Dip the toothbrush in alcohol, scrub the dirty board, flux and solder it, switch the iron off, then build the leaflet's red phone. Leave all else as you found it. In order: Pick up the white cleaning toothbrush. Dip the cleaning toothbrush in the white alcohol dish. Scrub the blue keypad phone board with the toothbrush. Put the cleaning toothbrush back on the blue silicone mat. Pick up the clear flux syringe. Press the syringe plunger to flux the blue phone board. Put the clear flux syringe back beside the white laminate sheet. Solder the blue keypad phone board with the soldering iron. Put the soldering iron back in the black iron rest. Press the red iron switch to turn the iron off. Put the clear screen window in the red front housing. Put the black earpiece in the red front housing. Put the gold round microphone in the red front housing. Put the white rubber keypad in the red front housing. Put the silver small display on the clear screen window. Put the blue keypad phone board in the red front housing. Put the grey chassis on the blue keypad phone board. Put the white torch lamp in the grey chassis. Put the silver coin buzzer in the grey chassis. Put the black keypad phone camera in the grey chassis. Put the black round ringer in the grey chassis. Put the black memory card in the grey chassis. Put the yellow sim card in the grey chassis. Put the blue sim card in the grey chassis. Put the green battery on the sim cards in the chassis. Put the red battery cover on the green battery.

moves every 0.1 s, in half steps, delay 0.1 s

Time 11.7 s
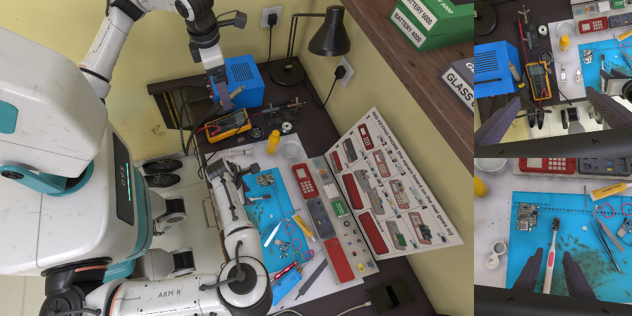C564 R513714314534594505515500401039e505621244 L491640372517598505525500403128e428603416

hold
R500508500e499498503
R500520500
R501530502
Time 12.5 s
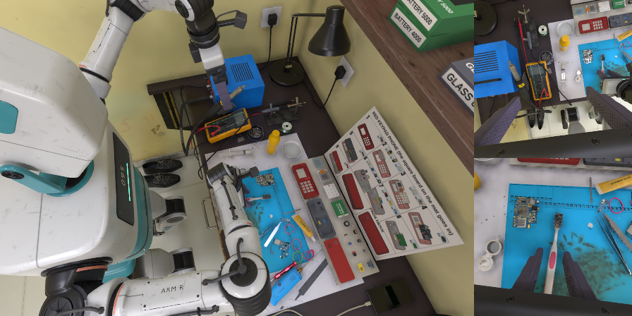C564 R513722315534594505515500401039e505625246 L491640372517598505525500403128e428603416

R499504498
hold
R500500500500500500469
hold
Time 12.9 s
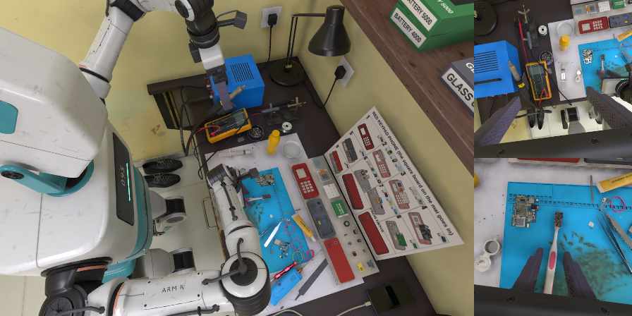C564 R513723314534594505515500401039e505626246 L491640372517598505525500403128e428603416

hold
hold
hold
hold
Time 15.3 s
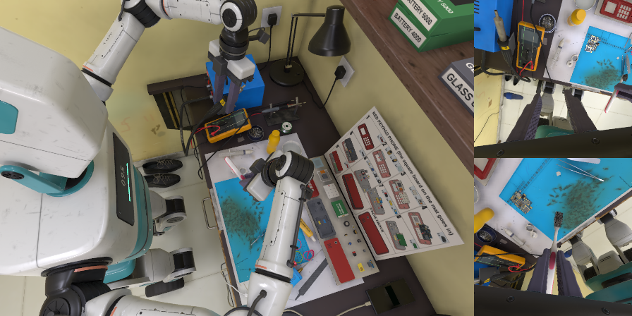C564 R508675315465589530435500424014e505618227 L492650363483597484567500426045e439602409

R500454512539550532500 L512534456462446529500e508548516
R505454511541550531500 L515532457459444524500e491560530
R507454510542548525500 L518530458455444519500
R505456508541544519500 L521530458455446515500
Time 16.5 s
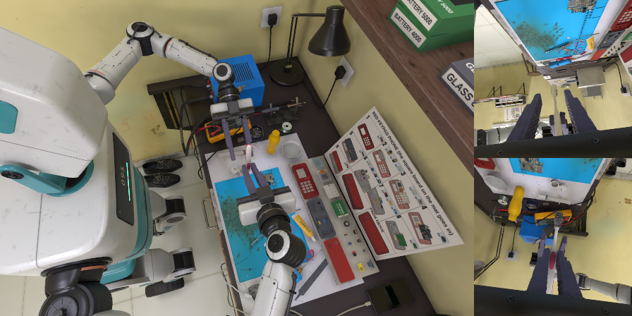C564 R510659319477547586403500474014e494633192 L507672330523538410597501525045e424639424

L504508481
L501502494
hold
hold
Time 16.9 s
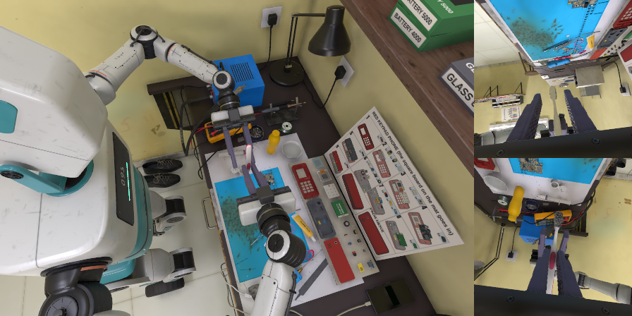C564 R510659319477547585403500474014e494633193 L508673326524538411597500526045e426641423

L502504489
L505508478
L507514467
L510516460
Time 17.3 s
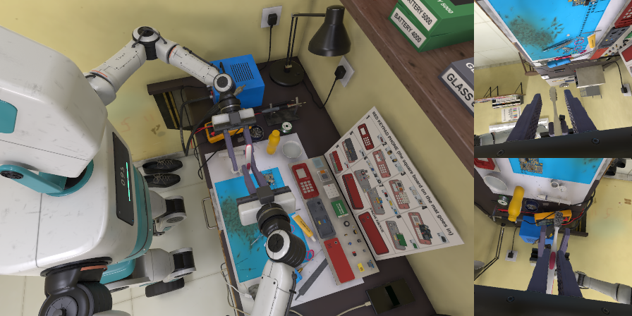C564 R510659319477547585403500474014e494633193 L509674323524538411597500526045e428642422

L508514464
L507512474
L503506486
hold
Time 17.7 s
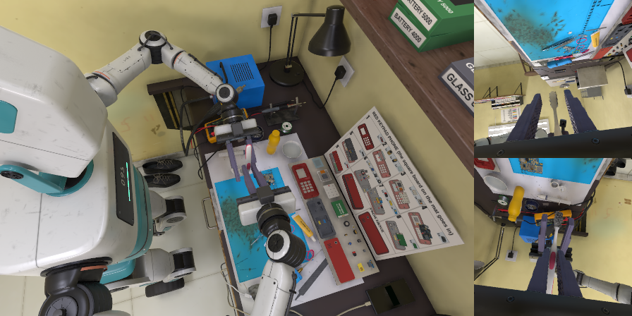C564 R510659319477547585403500474014e494633193 L510677316524538410597500526045e433644420

hold
L500500500500500500460
L500500500500500500460
L500500500500500500460
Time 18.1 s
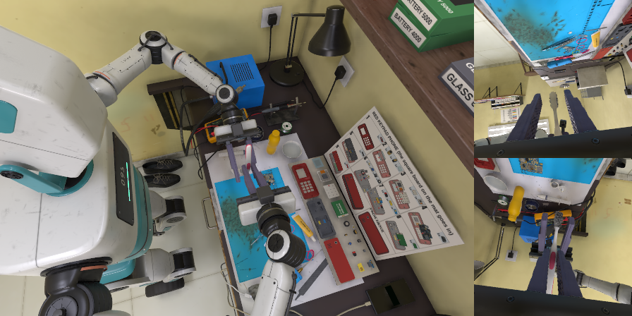C564 R510659319477547585403500474014e494633193 L510677316524538410597500526045e433644420

hold
hold
L500500500500500500474
hold
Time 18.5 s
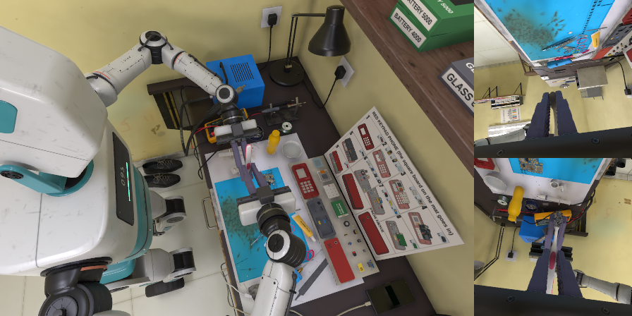C564 R510659319477547585403500474014e494633193 L510677316524538411597500526012e433644420

hold
hold
hold
hold
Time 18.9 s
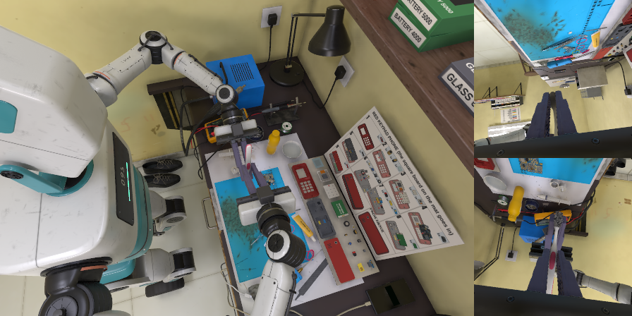C564 R510659319477547585403500474014e494633193 L510677316524538411597500526011e433644420

hold
R500500500500500500531
hold
hold
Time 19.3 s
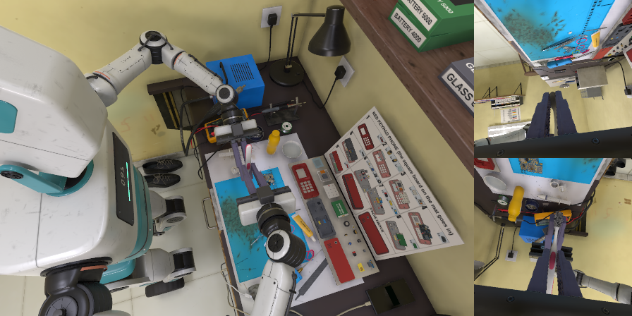C564 R510659319477547585403500474014e494633193 L510677316524538411597500526011e433644420

hold
hold
hold
hold
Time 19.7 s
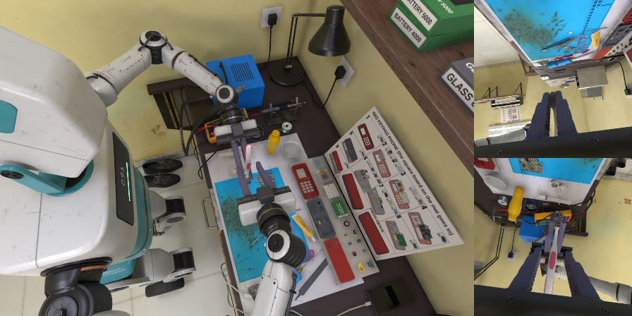C564 R510659319477547585403500474045e494633193 L510677316524538411597500526011e433644420

hold
hold
hold
hold
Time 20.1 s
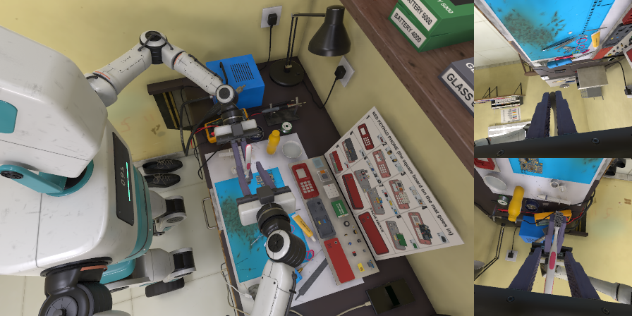C564 R510659319477547585403500474045e494633193 L510677316524538411597500526011e433644420

hold
R503496493
R506490480
R511482457497498499500
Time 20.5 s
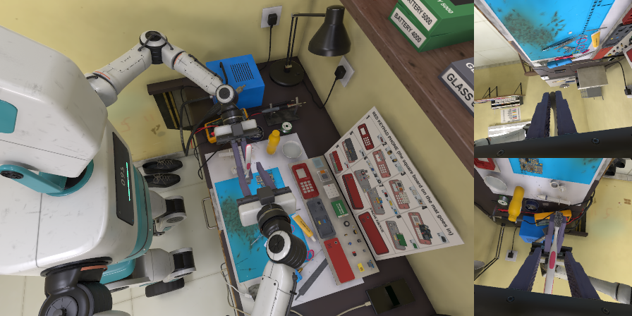C564 R510658318477547585403500474045e494633192 L510677316524538410597500526011e433644420

R516474433492494498500
R523478414480484494500 L500496507
R524490401465470487500e504458509 L497492521501502502500
R523506399455460479500e518452531 L503498534511512502500
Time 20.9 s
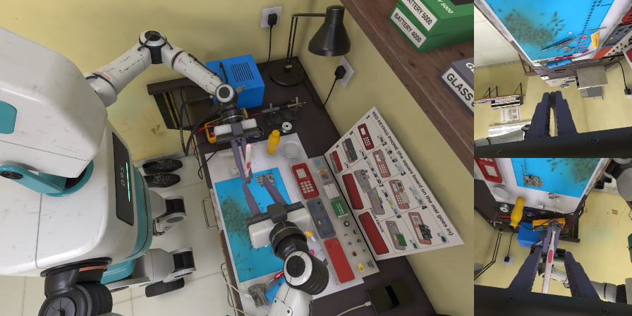C564 R514654302472556578406500466045e491630188 L510677317524538411597500526011e433644420

R521516403450454475500e525452546 L518512543527528504500
R521526410453448471500e528458554 L533526543542540506500
R521532418458442468500e523466550 L543538537552548502500
R519532426465436468500e516476540 L549542532556550497500
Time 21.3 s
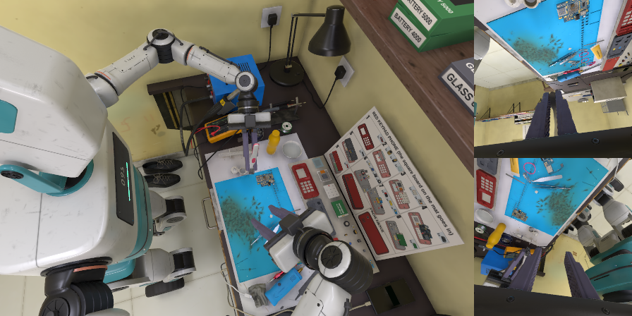C564 R519658282465583543424501435045e495621196 L515680326503557418600500503011e442638415

R515532435473432470500e511484528 L554542532557550492500
R512534442482430471500e504490514 L557542532555552486500
R513536446487430473500 L558542534555552481500
R515534450492430472500 L562540536553550475500
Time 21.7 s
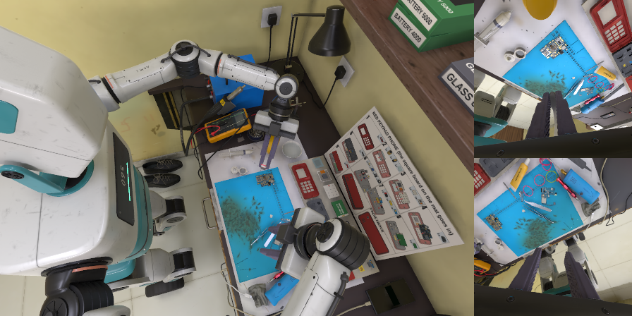C564 R522665268472595511465501406045e497617201 L526689333481585450593500464011e465630391

R515534452494428473500 L566536536550552470500
R514532455499430472500 L569536534545552466500e525486413
R514530460503434475500 L574534533543552463500
R511526469503446479500 L577534538539552458500
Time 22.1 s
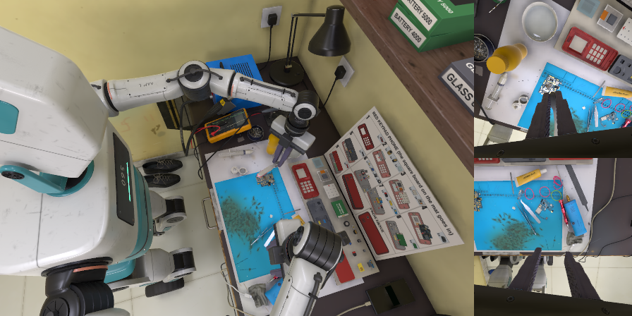C564 R525672258491600499518501402045e495619196 L540697341490599488573500432011e474627368

R508518478503462486500 L578538543534550457500
R504508488503478493500 L570538553524540463500
L555536560514528474500
L538534563506516484500
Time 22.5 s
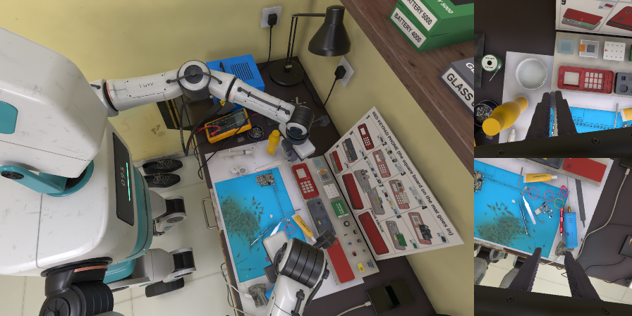C564 R527675253500600500542500409045e491622189 L555704351517598510548500412011e474627368

R499500503500500500500 L526532566
L517526560501502497500
L511520543
L507512526
